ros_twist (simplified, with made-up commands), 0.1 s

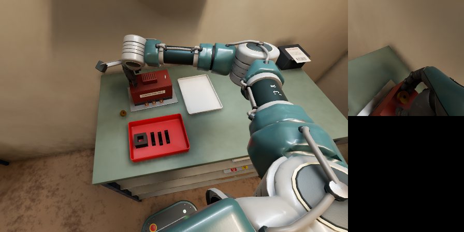R 629 -74 118, -2 0 -100, 100 6 -2, 35, tips 15 22 124, 24 72 125, 7 72 125, -10 42 58, -22 41 52. Base. Head -24 57. Camera 118 -32 605, 49 -22 -84, -41 -91 0

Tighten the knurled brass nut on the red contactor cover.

twist: {linear: {x: 0.000, y: 0.000, z: 0.000}, angular: {x: 0.02, y: -0.04, z: 1.52}}
gripper: {position: 0.037}
thumb: {thumb_x: 0.000, thumb_y: 0.000, thumb_z: 0.000}
index: {index_x: 0.000, index_y: 0.000, index_z: 0.000}
middle: {middle_x: 0.000, middle_y: 0.000, middle_z: 0.000}
ring: {ring_x: 0.000, ring_y: 0.005, ring_z: 0.012}
little: {little_x: 0.000, little_y: 0.000, little_z: 0.000}
cmd_vel: {linear: {x: 0.000, y: 0.000}, angular: {z: 0.00}}
head: {pan: 0.00, tilt: 0.00}
